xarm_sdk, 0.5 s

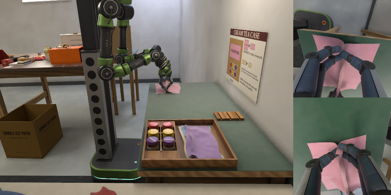R 401 -100 38, 0 -1 -100, -100 4 0, 0, tips 0 -11 143, 12 0 145, -12 2 145. L 395 101 46, 0 -1 -100, 100 6 -1, 0, tips 0 4 142, 12 -11 143, -12 -4 145. Base. Camera 421 -1467 487, -11 93 -35, 99 10 -5
right.set_servo_cartesian([400.6, -99.8, 37.8, 180.0, -0.6, -92.5])
right.set_gripper_position(0)
right.move_thumb(0.0, -11.3, 143.5)
right.move_index(11.5, 0.3, 145.2)
right.move_middle(-11.5, 2.0, 145.4)
left.set_servo_cartesian([395.1, 101.1, 46.0, -179.7, 0.5, 93.5])
left.set_gripper_position(0)
left.move_thumb(0.0, 3.6, 141.6)
left.move_index(11.5, -10.6, 143.0)
left.move_middle(-11.5, -4.2, 145.5)
base.move(0.0, 0.0, 0.0)

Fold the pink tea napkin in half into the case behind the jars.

right.set_servo_cartesian([400.6, -99.7, 45.4, 179.9, -0.6, -92.5])
right.move_thumb(0.0, 5.8, 135.2)
right.move_index(11.5, -13.9, 137.7)
right.move_middle(-11.5, -11.9, 138.0)
left.set_servo_cartesian([394.9, 101.1, 46.1, -179.7, 0.5, 93.5])
left.move_thumb(0.0, -9.9, 134.0)
left.move_index(11.5, -4.1, 140.4)
left.move_middle(-11.5, 10.9, 138.1)
base.move(0.0, -0.2, 0.0)
